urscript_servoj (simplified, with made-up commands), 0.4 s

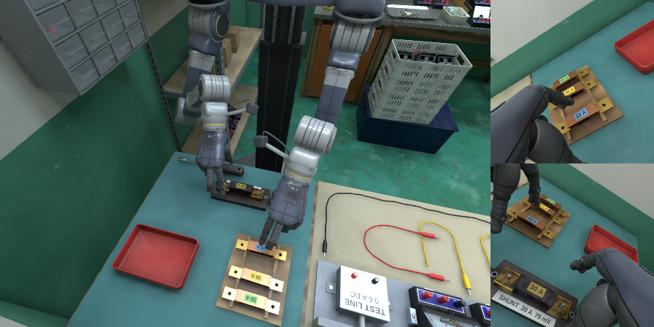R joints 20 31 -51 115 11 -98 42, 461 -57 85, 0 18 -98, 100 0 0, 96, tips 16 -11 123, 23 100 126, 6 105 125, -10 40 66, -21 39 60. L joints -7 34 -3 94 4 -91 14, 564 94 82, -1 -17 -98, -100 2 0, 96, tips 15 12 123, 24 -102 126, 6 -106 125, -10 -40 66, -22 -39 60. Torso joints 521. Base. Camera 847 106 633, -62 -17 -77, -25 97 0
right: servoj([0.3558, 0.5410, -0.8817, 2.0043, 0.1918, -1.7079, 0.7392])
right: rq_move(0)
right: set_thumb([0.016, -0.011, 0.123])
right: set_index([0.023, 0.100, 0.126])
right: set_middle([0.006, 0.105, 0.125])
right: set_ring([-0.010, 0.040, 0.066])
right: set_little([-0.021, 0.039, 0.060])
left: servoj([-0.1268, 0.6004, -0.0565, 1.6448, 0.0716, -1.5796, 0.2479])
left: rq_move(0)
left: set_thumb([0.015, 0.012, 0.123])
left: set_index([0.024, -0.102, 0.126])
left: set_middle([0.006, -0.106, 0.125])
left: set_ring([-0.010, -0.040, 0.066])
left: set_little([-0.022, -0.039, 0.060])
set_torso([0.521])
set_base([0.000, 0.000, 0.0000])

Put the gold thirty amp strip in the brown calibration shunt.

right: servoj([0.3380, 0.5486, -0.8907, 1.9976, 0.1739, -1.7145, 0.7512])
right: rq_move(63)
right: set_thumb([0.015, 0.006, 0.125])
right: set_index([0.024, 0.092, 0.126])
right: set_middle([0.006, 0.091, 0.125])
right: set_ring([-0.010, 0.041, 0.066])
left: servoj([-0.1295, 0.6211, -0.0631, 1.6072, 0.0585, -1.5624, 0.2457])
left: rq_move(52)
left: set_thumb([0.015, -0.003, 0.124])
left: set_index([0.024, -0.091, 0.126])
left: set_middle([0.006, -0.093, 0.125])
